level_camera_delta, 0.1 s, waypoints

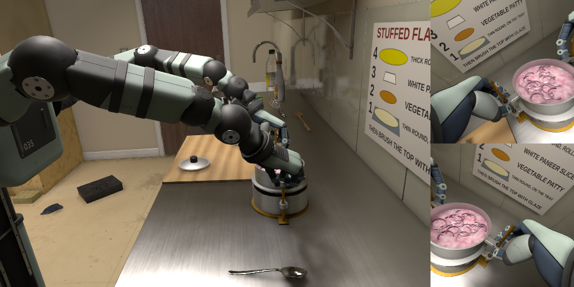R 118 314 584, 3 92 38, 100 0 -10, 10, tips 12 28 104, 20 50 105, 6 50 105, -8 36 47. L 133 314 755, -3 93 -37, -100 0 9, 10, tips 12 -28 104, 20 -50 105, 5 -51 105, -8 -36 47. Base. Camera 418, -3 35 94, 100 9 0

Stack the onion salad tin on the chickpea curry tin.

R500511500500500500490t501516494i498490496m499493497r500500500 L499511500500502500490t500484494i498510496m499506497r500500500 B500500500
